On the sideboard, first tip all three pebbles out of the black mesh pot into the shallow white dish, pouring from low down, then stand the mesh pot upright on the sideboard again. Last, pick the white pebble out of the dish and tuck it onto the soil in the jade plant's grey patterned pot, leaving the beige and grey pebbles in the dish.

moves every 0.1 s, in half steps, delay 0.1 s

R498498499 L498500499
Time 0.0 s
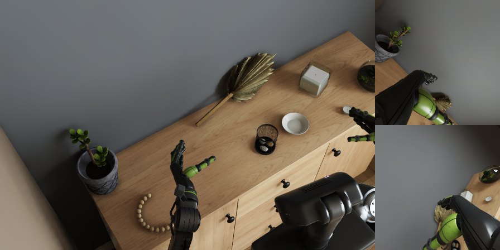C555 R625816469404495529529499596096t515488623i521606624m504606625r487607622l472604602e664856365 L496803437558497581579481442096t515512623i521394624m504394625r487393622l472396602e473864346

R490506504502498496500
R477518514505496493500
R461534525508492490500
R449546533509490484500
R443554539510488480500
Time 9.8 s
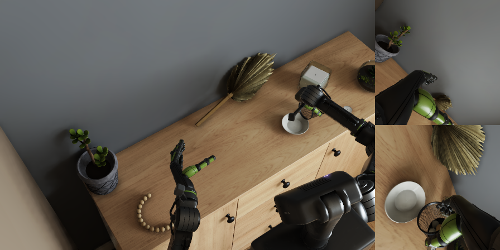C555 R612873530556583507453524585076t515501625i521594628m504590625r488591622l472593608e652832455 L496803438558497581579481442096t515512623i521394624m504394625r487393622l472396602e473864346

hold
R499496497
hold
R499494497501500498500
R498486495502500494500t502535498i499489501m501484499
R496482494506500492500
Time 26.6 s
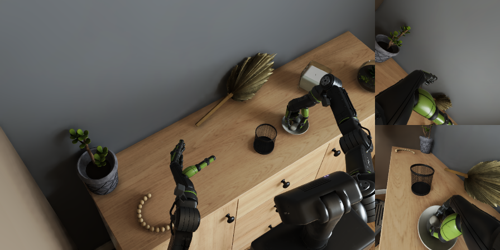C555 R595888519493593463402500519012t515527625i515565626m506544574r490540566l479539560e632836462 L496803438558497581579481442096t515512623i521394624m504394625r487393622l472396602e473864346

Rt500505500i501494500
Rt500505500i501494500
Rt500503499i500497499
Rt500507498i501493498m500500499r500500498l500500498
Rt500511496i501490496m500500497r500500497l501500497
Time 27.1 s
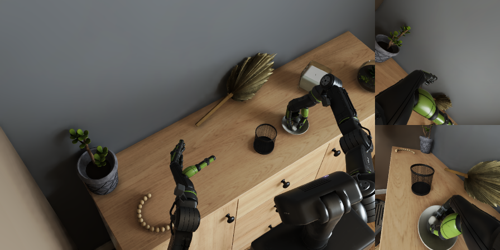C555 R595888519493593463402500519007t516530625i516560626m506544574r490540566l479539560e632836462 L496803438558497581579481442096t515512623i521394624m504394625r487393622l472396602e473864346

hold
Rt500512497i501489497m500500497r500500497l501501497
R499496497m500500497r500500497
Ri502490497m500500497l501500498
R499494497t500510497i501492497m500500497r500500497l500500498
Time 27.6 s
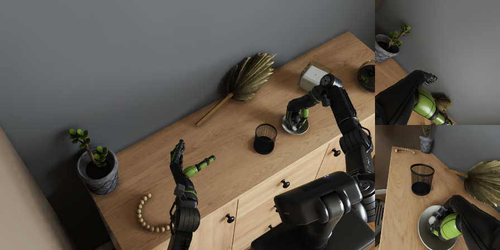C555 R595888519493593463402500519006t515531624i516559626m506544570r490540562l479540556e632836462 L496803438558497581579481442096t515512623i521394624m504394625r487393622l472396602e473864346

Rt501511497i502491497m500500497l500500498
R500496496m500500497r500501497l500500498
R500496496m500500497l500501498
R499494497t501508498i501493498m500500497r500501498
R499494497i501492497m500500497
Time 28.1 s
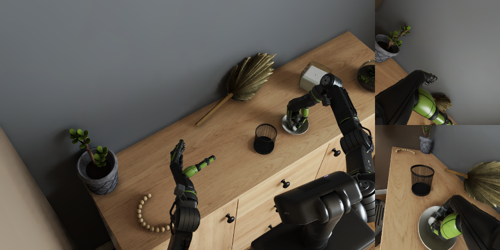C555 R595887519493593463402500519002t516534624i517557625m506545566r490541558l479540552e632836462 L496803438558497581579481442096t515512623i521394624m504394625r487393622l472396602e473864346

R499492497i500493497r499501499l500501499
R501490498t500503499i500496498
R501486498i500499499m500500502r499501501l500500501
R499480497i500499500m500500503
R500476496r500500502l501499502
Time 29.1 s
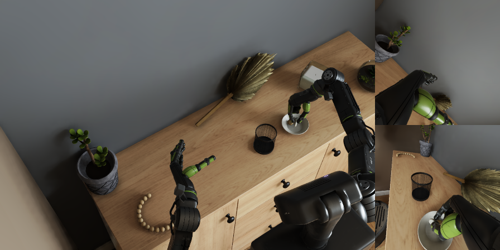C555 R595877519492593464402500519000t516535623i516556625m506544567r490542560l479540554e635834461 L496803438558497581579481442096t515512623i521394624m504394625r487393622l472396602e473864346

Rt501501500i500498500
hold
hold
R492478494500502500500t500502500
R483454489501504498500i500498499
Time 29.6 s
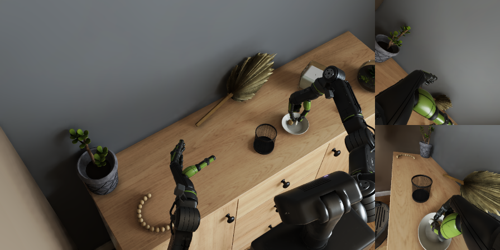C555 R595875518492593463402500520000t516535624i516556625m506544567r490542560l478540554e636834461 L496803438558497581579481442096t515512623i521394624m504394625r487393622l472396602e473864346

R477434482501506498500t500503499
R471424477500508500500i500497499
R456426471500510500500
R440436462500510500500
R428454455499510502500t500504499
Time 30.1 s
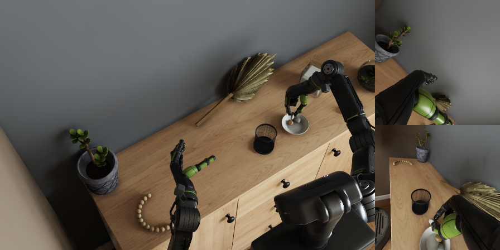C555 R587859514491593464403500526000t516535624i516556625m506544568r490542560l478540554e639834460 L496803438558497581579481442096t515512623i521394624m504394625r487393622l472396602e473864346

R421470450499508502500t501505499i501496499m500500499r500500499l501500499
R418484446500508500500t500504499i500497499
R416492446500508500500t500502500
R416494447499508502500
R418498448499508502500m500500501r500500501l500500501
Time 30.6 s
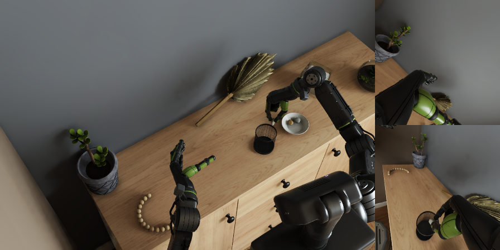C555 R566852501488593466406500534000t516536624i516556625m506544567r490542559l479540553e636840458 L496803438558497581579481442096t515512623i521394624m504394625r487393622l472396602e473864346

R418500446500508500500
R416502447500506500500t499502499i500498500
R419506449500506500500t499502501i500500502m500500507r500499506l501499505
R450506468
R485500489499502502500i500498501r500499505
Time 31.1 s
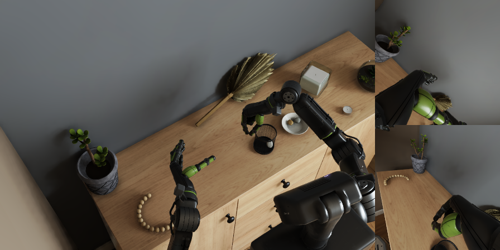C555 R541853486486593466408500540000t515538624i516553626m506543571r490541563l479539557e624846458 L496803438558497581579481442096t515512623i521394624m504394625r487393622l472396602e473864346

Rt500504500l500500502
Rt500503499i501495498
R501498498t501508497i502491497m500500498r500500498l500500499
Rt500506499i500496499m500500497r500500497l500500497
Rt500505499i500499500
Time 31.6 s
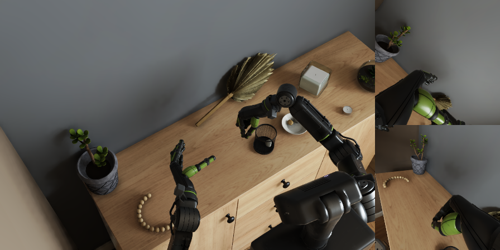C555 R540853486485593466409500541000t515539625i518549625m506544573r490540565l479539559e624846457 L496803438558497581579481442096t515512623i521394624m504394625r487393622l472396602e473864346

Rr500500499l500500499
Rt500505498m500500501
Rt501506498i501496498m500500499
Rr500501499l501501499
Rt500502499i500501500m500499500
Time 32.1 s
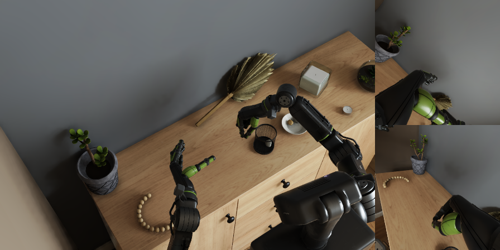C555 R540853486485593466409500541000t515540624i517551625m506544571r490540563l478539557e624846457 L496803438558497581579481442096t515512623i521394624m504394625r487393622l472396602e473864346

Rt500486502i499517503m499498515r500498508l501499502
Rt500472503i499536503m498520543r499503534l502496520
Rt501458501i502545500m498544550r496535557l499512544
Rt501462498i504539495m499557538r496565549l492547548
Rt500474496i502520495m500541514r498563525l492563528
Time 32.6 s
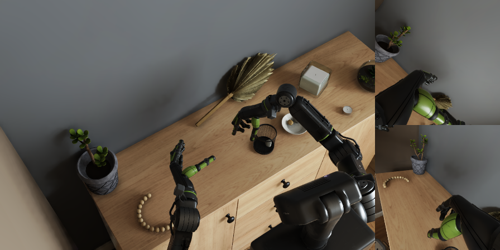C555 R540853486485593466409500541070t515503626i518595627m504580623r487568619l478550600e624846457 L496803438558497581579481442096t515512623i521394624m504394625r487393622l472396602e473864346

Rt500485497i503510497m500521502l494548505
Rm500512499r501513498l499523495
Rl500511495
Rl500506497
R510496502499506502500l500504498
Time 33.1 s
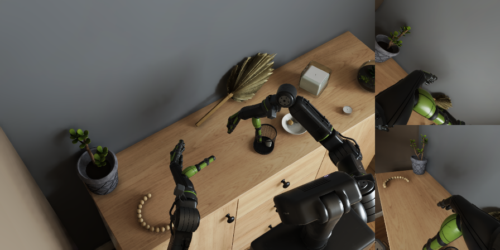C555 R540853486485593466409500541096t515488623i521601626m504606625r487607622l472603603e624846457 L496803438558497581579481442096t515512623i521394624m504394625r487393622l472396602e473864346

R522494509496512505500l500502499
R536494517494518508500
R545496521494526510500
R552496522493530512500
R554498522490530513500
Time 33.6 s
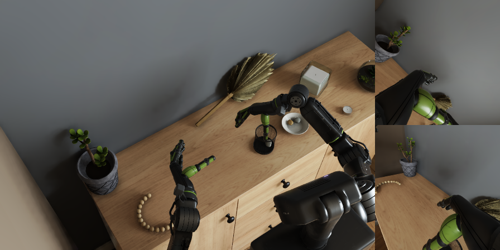C555 R550852491470589466419495558096t515488623i521601626m504606625r487607622l472605602e635848453 L496803438559497581579481442096t515512623i521394624m504394625r487393622l472396602e473864346

R554500522490532513500
R552504520490532513500
R553506518490532513500
R551508517488532512500
R548512514488532512500
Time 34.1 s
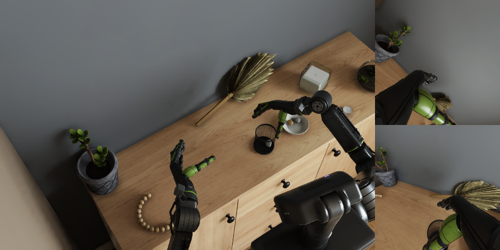C555 R564853498449580470441493581096t515488623i521601626m504606625r487607622l472605602e648852443 L496803438559497581579481442096t515512623i521394624m504394625r487393622l472396602e473864346

R546516510490532513500
R546518510491532511500
R542520509489532511500
R537524505489530511500
R533524503490528509500
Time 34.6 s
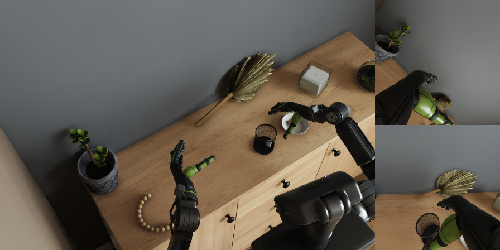C555 R574858501433572480467496594096t515488623i521601626m504606625r487607622l472605602e654857432 L496803438558497581579481442096t515512623i521394624m504394625r487393622l472396602e473864346

R525522502492522508500
R518516499495516507500
R508508497497510503500
hold
hold
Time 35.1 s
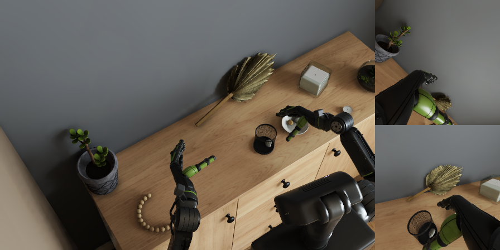C555 R579863502427567487483500598096t515488623i521601626m504606625r487607622l472605602e655861423 L496803438558497581579481442096t515512623i521394624m504394625r487393622l472396602e473864346

hold
hold
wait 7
R484510496t500502500i500502499m500498500r500498500l500498501
R470524494
R462530493
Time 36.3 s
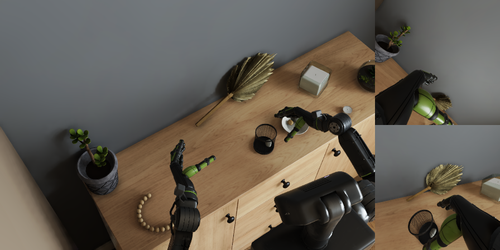C555 R576866501427567487482500598096t515490623i521600626m504605625r487605622l472603603e653862423 L496803438558497581579481442096t515512623i521394624m504394625r487393622l472396602e473864346

R460532492
R460532492t500500501
R461532490
R466528492
R472522495
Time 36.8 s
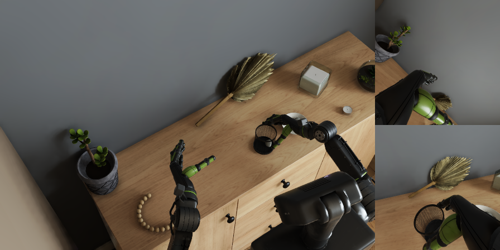C555 R565875500427567487482500598096t515490624i521599626m504604625r487605622l472603603e647867422 L496803438558497581579481442096t515512623i521394624m504394625r487393622l472396602e473864346

R484510496
hold
hold
Ri500505499
Ri500506498
R501500498i500504499
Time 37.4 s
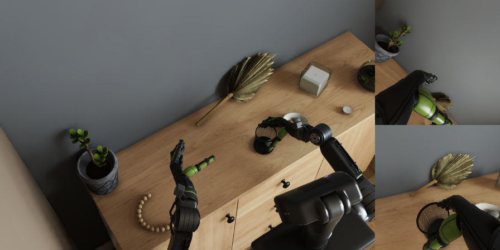C555 R563877499427567487482500598096t515490624i521603625m504604625r487605622l472603603e645868421 L496803438558497581579481442096t515512623i521394624m504394625r487393622l472396602e473864346

hold
R501498498
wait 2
Rt500507500i500495500m500494500r500495500l500498501
hold
Rt499506500i500494500l500499501
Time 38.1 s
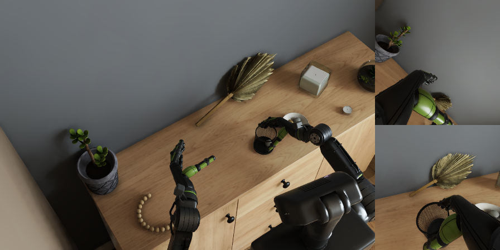C555 R564877499427567487482500598092t516494624i521601625m504601625r487602622l472602604e645868421 L496803438558497581579481442096t515512623i521394624m504394625r487393622l472396602e473864346

Rt499506500i500495500m500495500r500496500
Rt500507500i500494500m500495500r500495500
Rt500504500i500494500m500495500l500497501
Rt500499500i500494500m500495500r500495500l500497502
Rt500501500i500499500m500499500r500494500l500497502
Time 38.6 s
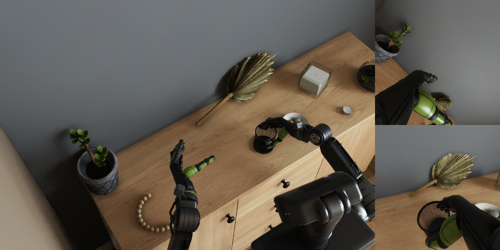C555 R564877499427567487482500598077t515501624i521592625m504594625r487595622l472599605e645868421 L496803438558497581579481442096t515512623i521394624m504394625r487393622l472396602e473864346

Rt501519500i500493501m500497500r500493500l500491504
Rt502535497i500487501m500495500
Rt503544493i500479500m500489500
Rt502540493i500477499m500487499r500495500
Rt502540493i499475499m500485499r500494500l500499500
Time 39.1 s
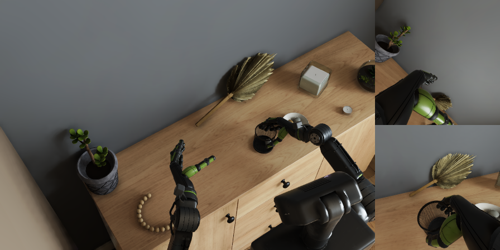C555 R564877499427567487482500598072t515506624i521593625m504594625r487590622l472589609e645868421 L496803438558497581579481442096t515512623i521394624m504394625r487393622l472396602e473864346

hold
hold
R501478498
R503460499e498496514
R511448505503498493500e504484528
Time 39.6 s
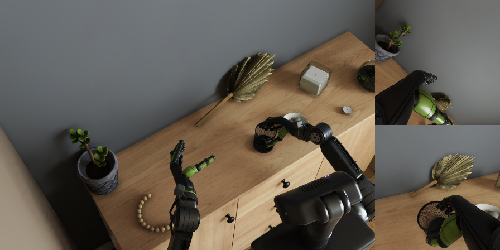C555 R564874499427567487482500598072t516505625i520592625m504593625r487589622l473585610e645868422 L496803438558497581579481442096t515512623i521394624m504394625r487393622l472396602e473864346

R521446511503494482500
R530450517506492474500
R535458519506490470500
R537464520507490468500
R537468520508490466500
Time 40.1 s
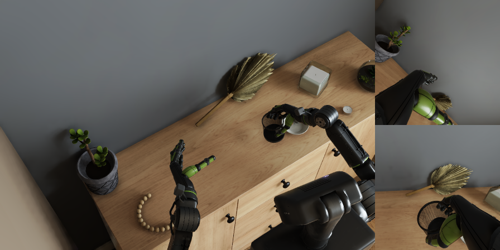C555 R573862504446583486475500597072t516505625i520592625m504593625r487588622l473585610e651856436 L496803438558497581579481442096t515512623i521394624m504394625r487393622l472396602e473864346

R537474520508488466500t501541492i500476499r501495500
R537478520508488466500
R537484520508490466500
R537488520508490466500
R537492520508490466500
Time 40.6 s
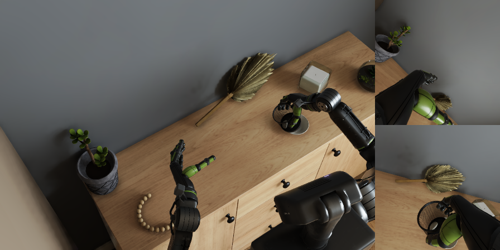C555 R583858510474596487467503594072t515505625i521592625m504593625r487588622l473585610e653846445 L496803438558497581579481442096t515512623i521394624m504394625r487393622l472396602e473864346

R537496520507490468500
R537500520507490468500
R537506520508490466500
R537510520508490466500
R536514522508488466500
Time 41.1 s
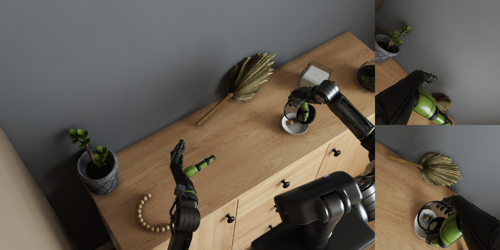C555 R597860517510599493459510591072t515505625i521592625m504593625r487589622l473585610e654837451 L496803438558497581579481442096t515512623i521394624m504394625r487393622l472396602e473864346

R536518522508488466500t500540492m501486499
R537524520508490466500
R537530520508490466500
R535532521508490466500
R532532518508490471500
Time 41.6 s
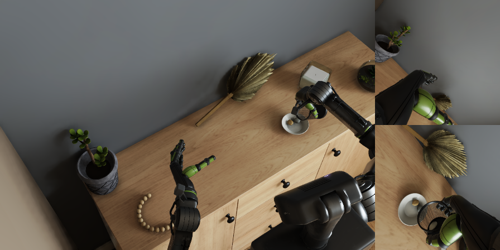C555 R609868524542591501455519587072t515505624i521592625m504593625r487589622l473585610e654835452 L496803438558497581579481442096t515512623i521394624m504394625r487393622l472396602e473864346

R528532516506492474500
R523526512504494480500
R515516506504496486500
R508506501503498493500
hold
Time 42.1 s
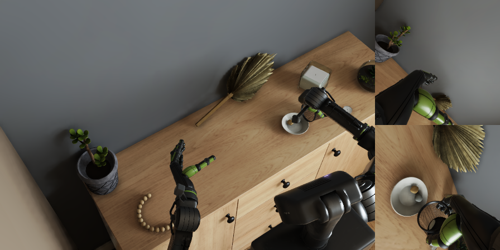C555 R615874528556583507454524585072t515505624i521592625m504593625r487589622l473586610e654835452 L496803438558497581579481442096t515512623i521394624m504394625r487393622l472396602e473864346

hold
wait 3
R497496497
hold
hold
hold
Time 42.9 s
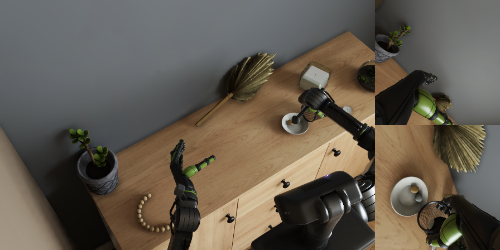C555 R615874528556583507454524585072t515505624i521592625m504593625r487589622l473586610e654836452 L496803438558497581579481442096t515512623i521394624m504394625r487393622l472396602e473864346

R497486497502500494500
R497478497506498490500
R495484496508498486500
R496494494506498485500
R496502494505498487500
